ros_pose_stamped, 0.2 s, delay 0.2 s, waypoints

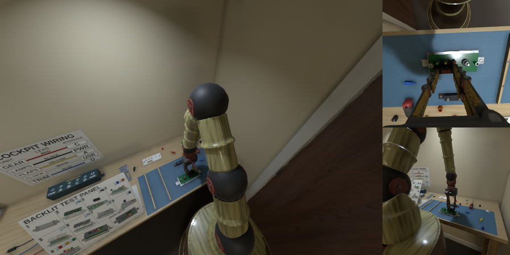R 446 -22 904, -1 0 -100, -7 100 0, 39. Base. Camera 50 157 1772, 64 -30 -71, -43 -90 0
pose: {position: {x: 0.4459, y: -0.0221, z: 0.9042}, orientation: {x: 0.035, y: -0.999, z: 0.000, w: 0.004}}
gripper: {position: 0.0386}
base: {forward: 0.0000, left: 0.0000, turn_left: 0.000}

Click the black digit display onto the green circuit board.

pose: {position: {x: 0.4459, y: -0.0221, z: 0.9042}, orientation: {x: 0.036, y: -0.999, z: -0.002, w: 0.001}}
gripper: {position: 0.0458}
base: {forward: 0.0003, left: -0.0005, turn_left: 0.000}
